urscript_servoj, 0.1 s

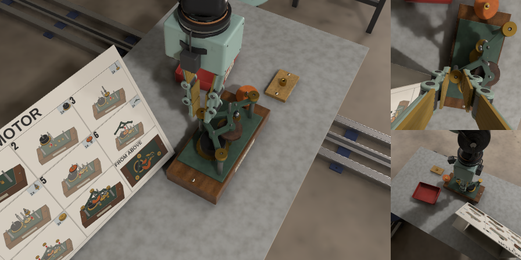R joints -21 45 91 0 44 -162, 827 305 143, 0 0 -100, -5 100 0, 24. Torso joints 155. Camera 1309 573 834, -50 -30 -81, -51 86 0
servoj([-0.3656, 0.7897, 1.5848, 0.0004, 0.7642, -2.8245])
rq_move(221)
set_torso([0.155])

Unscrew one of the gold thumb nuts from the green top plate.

servoj([-0.3653, 0.7890, 1.5869, 0.0009, 0.7632, -2.9176])
rq_move(198)
